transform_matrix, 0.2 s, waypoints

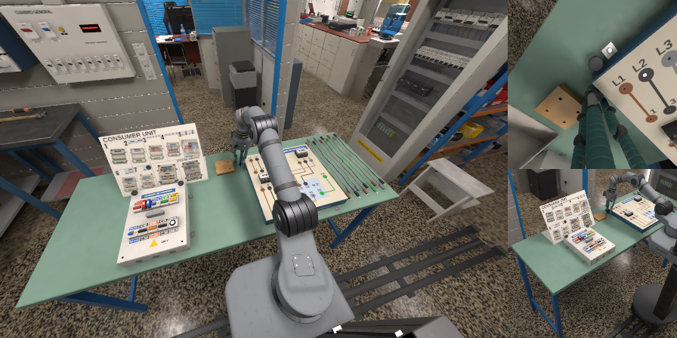R 702 12 30, 1 14 -99, -3 -99 -14, 30. Base. Camera 16 145 737, 65 -21 -73, -30 -95 0
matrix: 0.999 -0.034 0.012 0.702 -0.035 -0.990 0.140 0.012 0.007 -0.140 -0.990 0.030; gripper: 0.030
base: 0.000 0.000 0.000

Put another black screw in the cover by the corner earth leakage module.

matrix: 0.999 -0.043 0.007 0.702 -0.043 -0.989 0.142 0.012 0.001 -0.142 -0.990 0.036; gripper: 0.018
